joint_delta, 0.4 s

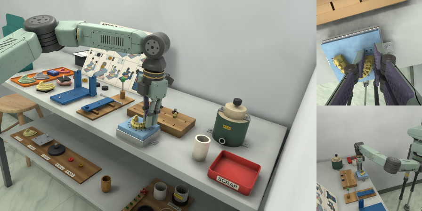R joints -3 108 87 95 72 91 -60, 591 -376 68, 1 0 -100, -53 -85 -1, 14. Torso joints 614. Base. Camera -88 -561 461, 88 20 -43, 27 -96 10

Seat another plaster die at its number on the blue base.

R500496504503504496499494 B500500500
